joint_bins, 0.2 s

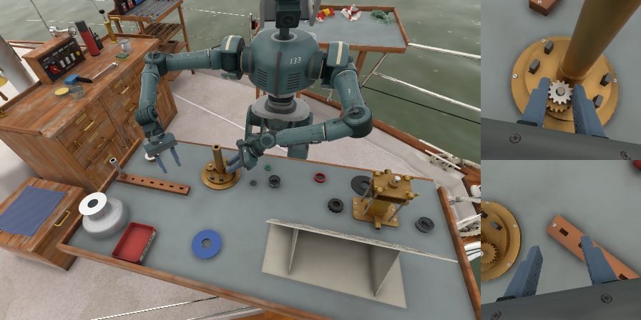R joints 100 67 -108 90 -70 56 -34, 535 -334 1010, 32 38 -87, 77 -64 0, 47. L joints 86 16 -111 102 -133 25 43, 437 -133 946, 27 -72 -65, -94 -34 0, 28. Torso joints 439. Base. Camera 1048 118 1724, -63 -21 -75, -26 96 -5

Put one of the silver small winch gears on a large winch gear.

128 128 128 128 128 128 128 109 128 128 128 128 128 128 128 87 128 128 128 128
